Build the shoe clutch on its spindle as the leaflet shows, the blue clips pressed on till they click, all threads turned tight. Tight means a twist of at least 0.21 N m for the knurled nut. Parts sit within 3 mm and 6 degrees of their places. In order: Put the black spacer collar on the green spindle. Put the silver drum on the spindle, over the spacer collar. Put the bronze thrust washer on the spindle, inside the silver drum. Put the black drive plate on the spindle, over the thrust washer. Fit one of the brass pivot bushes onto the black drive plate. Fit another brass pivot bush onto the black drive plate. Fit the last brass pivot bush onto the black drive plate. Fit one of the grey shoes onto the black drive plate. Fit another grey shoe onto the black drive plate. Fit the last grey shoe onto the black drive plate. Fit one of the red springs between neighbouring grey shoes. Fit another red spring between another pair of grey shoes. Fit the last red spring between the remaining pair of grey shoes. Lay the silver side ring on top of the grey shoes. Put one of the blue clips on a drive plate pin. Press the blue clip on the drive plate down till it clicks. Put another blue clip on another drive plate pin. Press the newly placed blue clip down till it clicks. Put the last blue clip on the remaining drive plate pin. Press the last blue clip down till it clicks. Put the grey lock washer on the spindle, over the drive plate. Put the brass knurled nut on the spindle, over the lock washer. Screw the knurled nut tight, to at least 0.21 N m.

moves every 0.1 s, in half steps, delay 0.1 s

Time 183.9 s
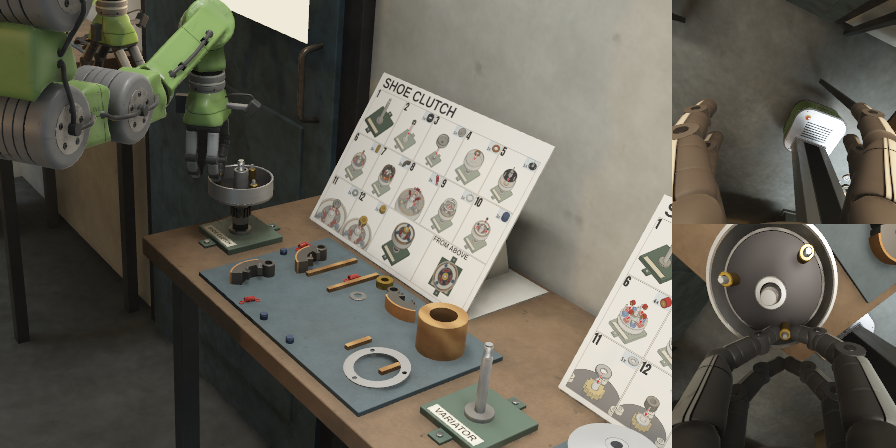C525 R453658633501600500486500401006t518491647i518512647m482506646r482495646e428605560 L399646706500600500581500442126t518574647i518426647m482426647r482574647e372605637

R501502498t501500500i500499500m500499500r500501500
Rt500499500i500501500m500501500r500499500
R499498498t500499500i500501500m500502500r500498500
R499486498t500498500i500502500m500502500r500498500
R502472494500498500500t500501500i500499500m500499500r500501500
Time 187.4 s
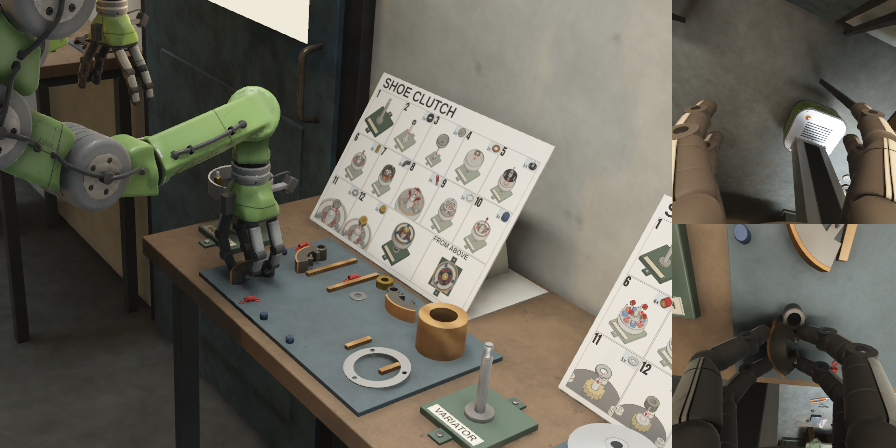C525 R474680592500600500568500426025t519480646i518521646m482519646r482480645e424616534 L399646706500600500581500442126t518574647i518426647m482426647r482574647e372605637

hold
R499490498
R500478500
R499458510501502498500i500484494m500487495r500514495
R494440521500504500500t500512496i500481493m500484494r500517494
R489418540500508500500t500511496i500484494m500487495r500514495
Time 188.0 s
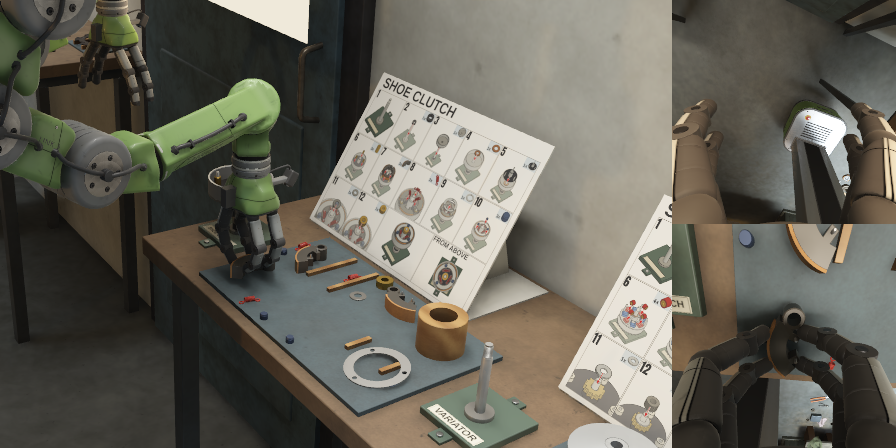C525 R474676593500600500567500426025t519480646i518521646m482519645r482480646e424615534 L399646706500600500581500442126t518574647i518426647m482426647r482574647e372605637

R486404558500512500500t500512495i500481493m500484494r500517494
R485398568500512500500t499514494i500479491m500482492r500519492
R484398572500512500500t499515494i500478491m500481492r500520492
R480406579500514500500e527458568
R479420590502514501500
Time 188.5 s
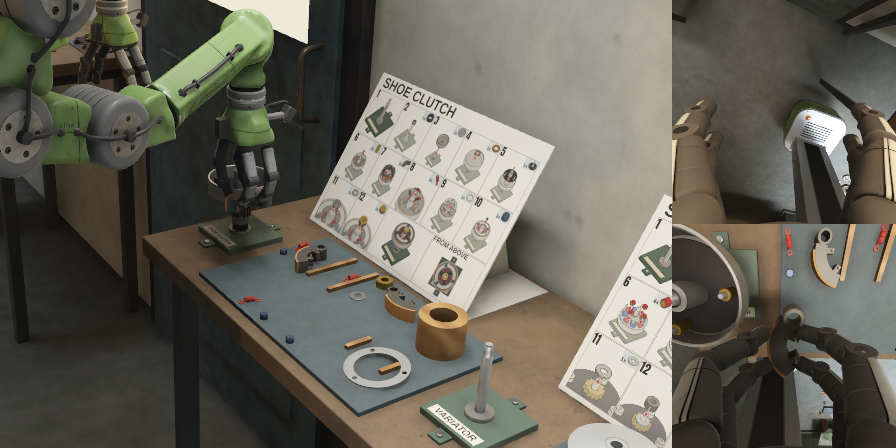C525 R470650610500600499559499419024t518481646i518520646m482519645r482481645e430603549 L399646706500600500581500442126t518574647i518426647m482426647r482574647e372606637

R476446601502514501500
R474474607502512501500
R476504599500510500500
R482526580502508501500
R490540543502506501500
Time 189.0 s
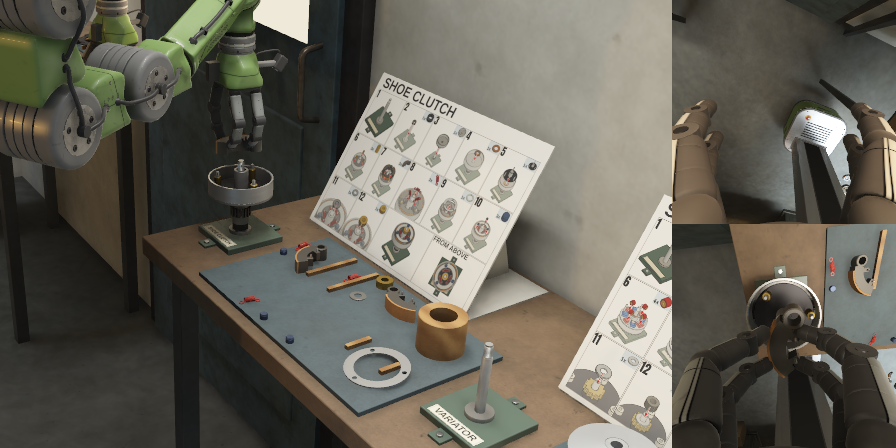C525 R464641635500600499550499413024t518481646i518520646m482519645r482481645e434598567 L399646706500600500581500442126t518574647i518426647m482426647r482574647e372606637

R497540512
R500526494
hold
hold
hold
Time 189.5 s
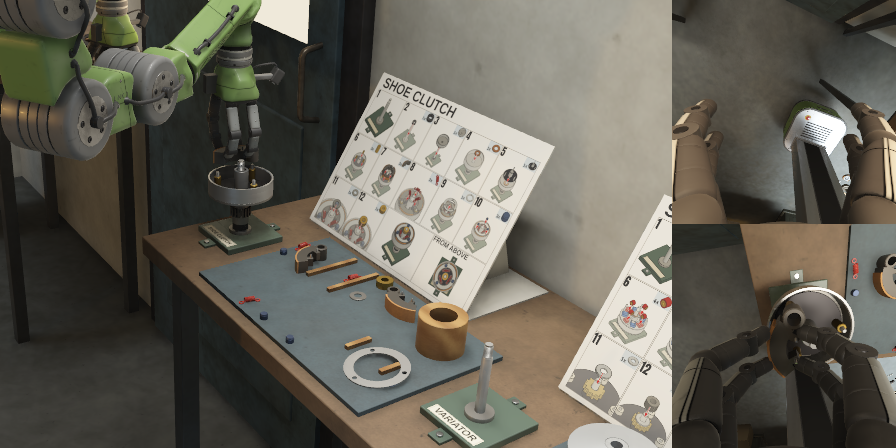C525 R463649640500600499548499412024t518481646i518520646m482519645r482481645e434601571 L399646706500600500581500442126t518574647i518426647m482426647r482574647e372606637

R500504500501496498500
R500506500501494498500
R499514498
R499520496
R499522496500504500500
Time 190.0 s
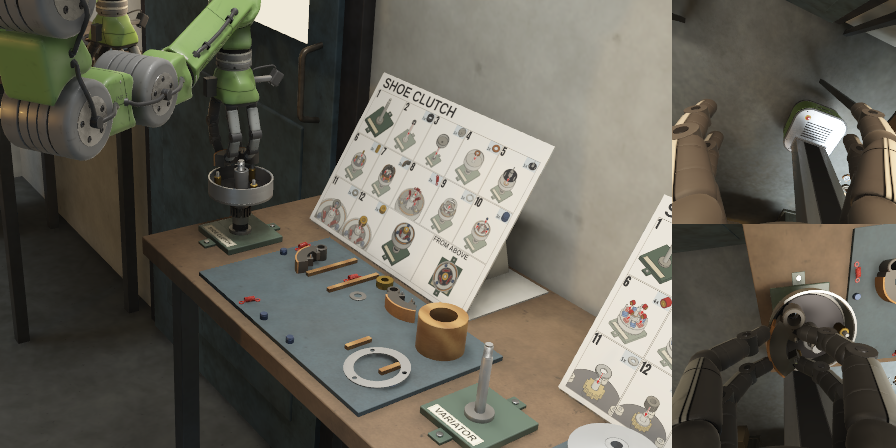C525 R463651641500600499550499413024t518481646i518520646m482519645r482481645e434602571 L399646706500600500581500442126t518574647i518426647m482426647r482574647e372606637

R499518498500506500500
R499512498
hold
hold
R499496498
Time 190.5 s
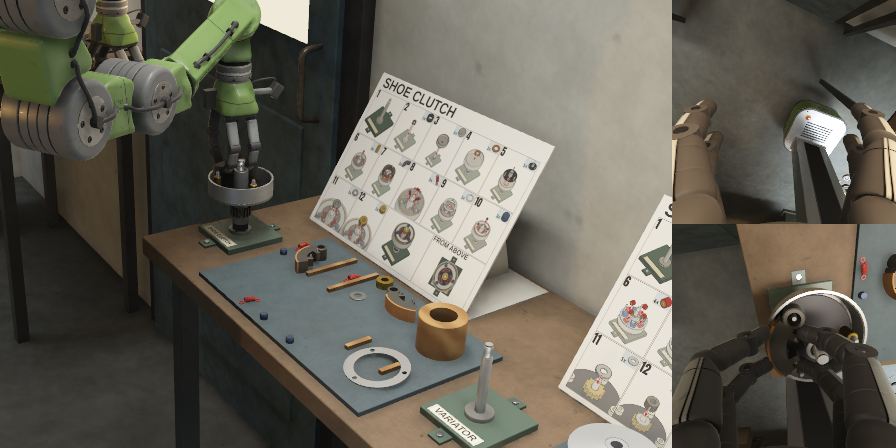C525 R463656641500600499548499412024t518481646i518520646m482519645r482481645e434605571 L399646706500600500581500442126t518574647i518426647m482426647r482574647e372606637

Rt500511496i500483494m500486495r500515494
Rt500504499i500494499m500495499r500505499
Rt500499500i500501500m500501500r500499500
Rt500499500i500501500m500501500r500499500
Rt500499500i500501500m500501500r500499500
Rt500499500m500501500r500499500
Rt500498500i500501500m500503500r500497500
